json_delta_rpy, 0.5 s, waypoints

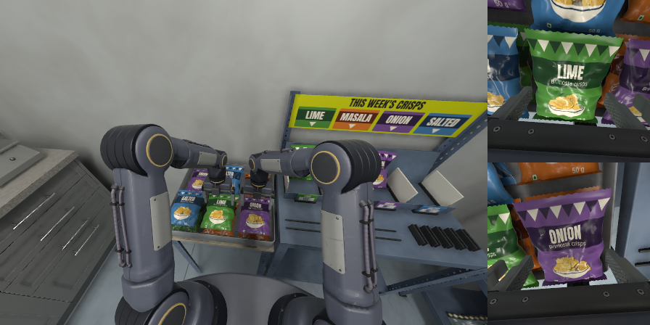R 438 -6 909, -20 1 -98, -6 -100 0, 110. L 439 159 908, -19 0 -98, -1 -100 0, 110. Base. Camera 55 9 1542, 71 7 -70, 10 -99 0

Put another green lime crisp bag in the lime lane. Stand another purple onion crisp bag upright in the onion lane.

{"right": {"position": {"x": 1.3, "y": 0.8, "z": -44.5}, "rotation": {"roll": 0.0, "pitch": -0.4, "yaw": 3.1}}, "left": {"position": {"x": -0.1, "y": 0.4, "z": -43.7}}}
